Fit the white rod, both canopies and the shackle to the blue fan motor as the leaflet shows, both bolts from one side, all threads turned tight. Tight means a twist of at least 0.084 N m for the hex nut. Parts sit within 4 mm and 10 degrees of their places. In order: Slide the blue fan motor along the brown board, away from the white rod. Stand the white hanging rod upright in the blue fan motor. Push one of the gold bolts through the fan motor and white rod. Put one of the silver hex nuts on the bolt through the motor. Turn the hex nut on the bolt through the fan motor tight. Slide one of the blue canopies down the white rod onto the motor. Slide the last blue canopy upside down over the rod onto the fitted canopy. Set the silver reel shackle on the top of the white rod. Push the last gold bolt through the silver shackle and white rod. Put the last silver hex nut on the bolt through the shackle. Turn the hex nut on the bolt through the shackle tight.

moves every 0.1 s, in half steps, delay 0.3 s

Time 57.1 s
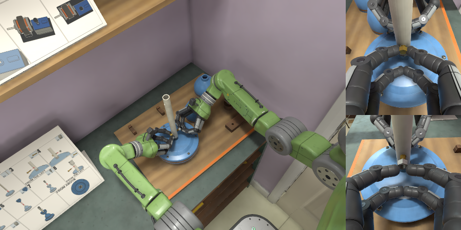C555 R482709375432550447438500579007t518488630i518512631m482506631r482494631e568675344 L469707365563556553561506421006t518510646i518488646m482496645r482505645e484665277

R495500494
R498498494
R499498496
Rt500502500i500495497
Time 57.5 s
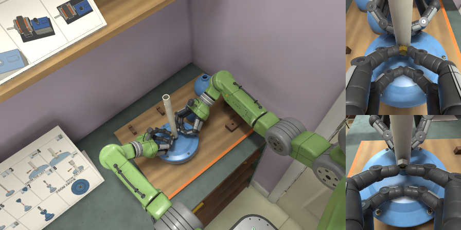C555 R481709374432550447438500579007t518488631i518511631m482506631r482494631e567675344 L469707365563556553561506421006t518510646i518488646m482496645r482505645e484665277

hold
hold
Rt500501499i500499499m500499499r500501499
Rt500499500i500501500m500501500r500499500
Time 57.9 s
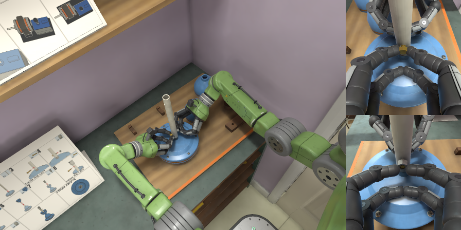C555 R480709374432550447438500579007t518488631i518511630m482506631r482494631e567675344 L469707365563556553561506421006t518510646i518488646m482496645r482505645e484665277

Rt500498500i500502500m500501500r500499500
Rt500497500i500502500m500502500r500498500
Rt500497500i500503500m500502500r500498500
Rt500495500i500506500m500507500r500493500
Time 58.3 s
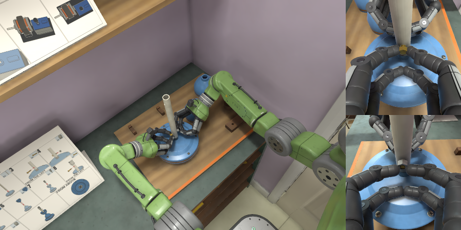C555 R480709374432549446438500579008t518488630i518512630m482507631r482493631e567675344 L469707365563556553561506421006t518510646i518488646m482496645r482505645e484665277

Rt500492501i500509501m500513500r500487500
Rt500495500i500506500
Ri500503500
hold
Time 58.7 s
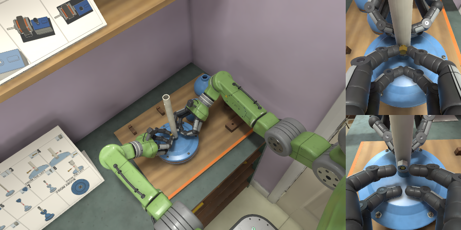C555 R480709374432550447438500579018t518483631i518516630m482512631r482489631e567675344 L469707365563556553561506421006t518510646i518488646m482496645r482505645e484665277

hold
R502498499502500499500
R507488502508500491500
R512478506515500480500
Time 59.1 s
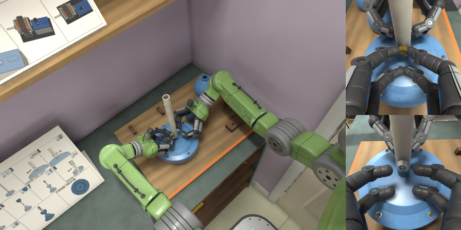C555 R480709374432550447438500579026t518479631i518521631m482521631r482479631e567675344 L469707365563556553561506421006t518510646i518488646m482496645r482505645e484665277

R515476506519500475500
R512476506518500478500
R508484504510500487500
R503494500503500495500
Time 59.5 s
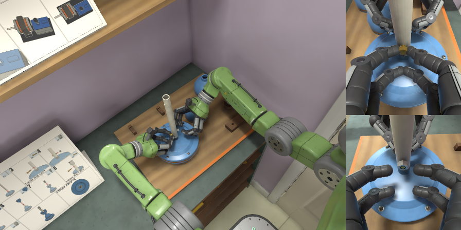C555 R482707375437560451439500579026t518479631i518521631m482521631r482479631e567674343 L469707365563556553561506421006t518510646i518488646m482496645r482505645e484665277

hold
hold
hold
Rt500494506i500506506m500506506r500494506
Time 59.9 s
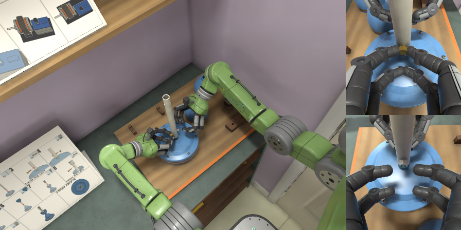C555 R483704376442568455439500579026t518479631i518521631m482521631r482479631e566671343 L469707365563556553561506421006t518510646i518488646m482496645r482505645e484665277

Rt500482514i500522515m500522515r500478515
Rt500463516i500541516m500540516r500460516
Rt500457509i500545509m500544508r500456508
Rt500472503
Rt500483498m500515498r500485498 Lm500536472r500464473
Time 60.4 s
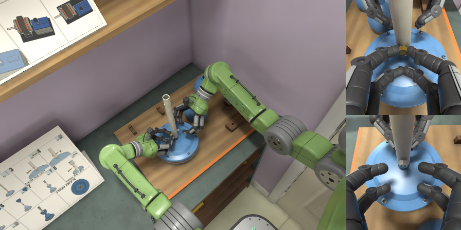C555 R483704376442568455439500579053t518466642i518535642m482535643r482465643e566671343 L469707365563556553561506421006t518510646i518488646m482496645r482505645e484665277

Ri500504499 Lm500535472r500465473
Rt500496499 Lr500466473
Rt500505500i500498500m500497500r500503500 Lr500465473
Rt500512500i500492500m500491500r500509500
